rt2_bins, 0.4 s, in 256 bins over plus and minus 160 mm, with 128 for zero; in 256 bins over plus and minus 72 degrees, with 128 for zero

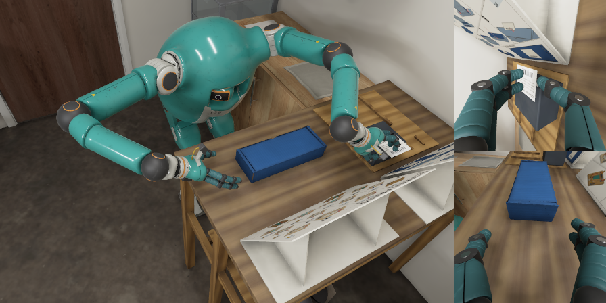R 463 -220 913, 7 88 -47, 100 -3 9, 124, tips 0 -71 146, 12 70 147, -12 70 146. L 693 225 978, 25 80 -55, -5 -56 -83, 20, tips 0 19 145, 12 -18 147, -12 -18 146. Base. Camera 992 -602 1716, -54 40 -74, 53 84 7

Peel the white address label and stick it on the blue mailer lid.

0 128 128 128 128 128 128 5 128 128 128 128 128 128 128 128 128 127 137 109 137 127 127 214 128 128 128 128 128 128 128 128 128 128 128 128
